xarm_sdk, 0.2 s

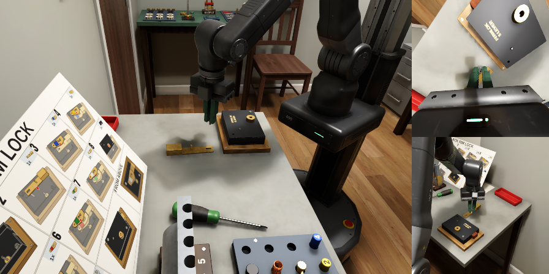R 525 -92 78, 0 0 -100, -37 93 0, 8. Base. Camera 942 434 489, -50 -65 -58, -81 59 3
arm.set_servo_cartesian([525.3, -91.5, 78.0, 179.8, 0.0, -158.0])
arm.set_gripper_position(63)
base.move(0.0, 0.0, 0.0)

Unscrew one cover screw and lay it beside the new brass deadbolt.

arm.set_servo_cartesian([526.2, -92.7, 64.7, 179.8, -0.1, -161.4])
arm.set_gripper_position(41)
base.move(0.0, -0.1, 0.0)
